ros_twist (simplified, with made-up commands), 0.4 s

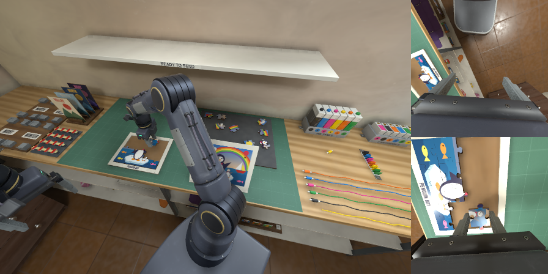R 551 -302 58, 0 0 -100, 46 -89 0, 45. L 437 88 240, 0 0 -100, 0 100 0, 110. Base. Head -53 49. Camera 20 -63 675, 39 -53 -75, -80 -60 0

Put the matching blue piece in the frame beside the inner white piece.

right_twist: {linear: {x: -0.040, y: 0.121, z: -0.035}, angular: {x: -0.01, y: 0.00, z: -0.05}}
right_gripper: {position: 0.035}
left_twist: {linear: {x: 0.000, y: 0.001, z: 0.000}, angular: {x: 0.00, y: 0.00, z: 0.00}}
left_gripper: {position: 0.110}
cmd_vel: {linear: {x: 0.000, y: 0.000}, angular: {z: 0.000}}
head: {pan: 0.00, tilt: 0.00}
